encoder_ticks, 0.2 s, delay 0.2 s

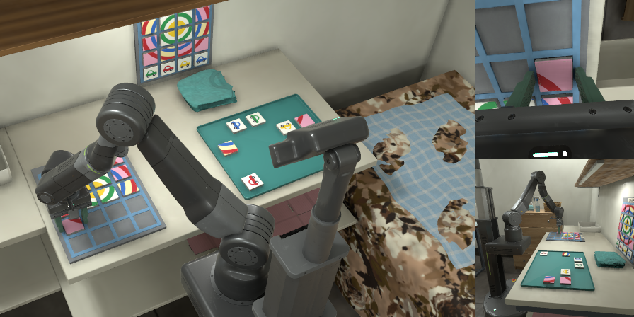R joints -50 47 90 0 43 50, 422 333 25, 0 0 -100, 0 100 0, 58. Torso joints 419. Base. Camera -678 526 1473, 57 -37 -74, -47 -88 7
1477,2583,3077,2050,2532,2620,58,419,0,0,2048

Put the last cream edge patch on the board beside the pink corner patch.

1501,2525,3096,2050,2571,2596,58,419,0,0,2048
